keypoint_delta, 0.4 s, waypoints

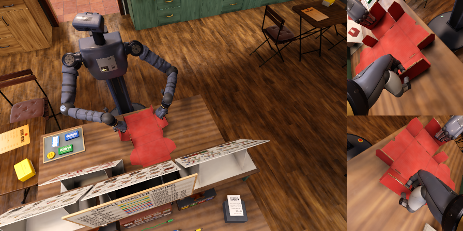R -414 1320 768, -27 95 -14, 85 31 43, 0, tips 19 32 109, 20 45 106, 6 45 64, -10 45 59, -22 41 51. L -94 1320 902, 29 95 11, 90 -31 32, 0, tips 19 -32 108, 20 -45 106, 6 -46 63, -11 -45 59, -22 -41 51. Base. Camera 1382, -1 82 57, 100 1 0

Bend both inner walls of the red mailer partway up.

R458490483526509513536505518t501494501i499504501m500500499r500499500l501499500 L542488519474511490463507486t500506501i499496501m500500499r500500501l500500500 B500500500
